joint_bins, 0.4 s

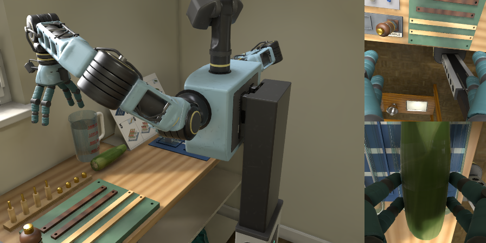R joints 67 107 -89 125 -97 68 22, 304 -440 142, 1 1 -100, -100 6 -1, 54, tips 18 -34 131, 19 35 131, -19 35 131, -19 -35 131. L joints -4 125 27 103 130 -99 116, 384 338 466, 0 0 -100, 0 -100 0, 112, tips 19 66 131, 19 -66 131, -19 -66 131, -19 66 131. Torso joints 824. Base. Camera -322 969 824, 42 -81 -41, -89 -46 -2

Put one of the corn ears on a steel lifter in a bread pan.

126 128 126 126 127 125 125 89 128 128 128 128 128 128 128 128 128 128 128 128 129 128 128 129 128 128 128 255 128 128 128 128 128 128 128 128 128 128 128 128 128 128 128 128
